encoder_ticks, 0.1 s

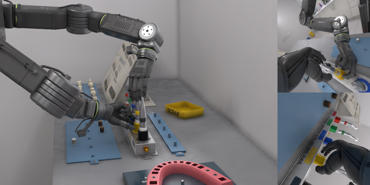R joints 57 35 -103 109 -26 -64 27, 524 -65 56, 84 -35 -41, 39 92 0, 40, tips 13 13 104, 20 66 105, 5 65 105, -8 34 52, -19 33 48. L joints 87 2 -101 47 133 -74 -86, 539 -71 152, 0 -1 -100, 54 84 -1, 42, tips 13 -12 104, 18 -66 105, 3 -67 105, -11 -67 103, -23 -68 91. Torso joints 808. Base. Camera 329 -1433 514, 15 96 -25, 99 -16 -3
2695,2443,874,3293,1756,1324,2354,40,13,13,104,20,66,105,5,65,105,-8,34,52,-19,33,48,3034,2065,902,2585,3558,1208,1068,42,13,-12,104,18,-66,105,3,-67,105,-11,-67,103,-23,-68,91,808,0,0,2048

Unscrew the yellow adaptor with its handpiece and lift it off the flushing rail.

2690,2419,897,3253,1780,1295,2356,40,13,12,104,20,65,106,5,65,105,-8,34,53,-18,33,48,3005,2031,904,2519,3546,1173,1002,33,13,-17,104,18,-61,105,3,-62,105,-11,-61,102,-23,-64,91,808,0,0,2048
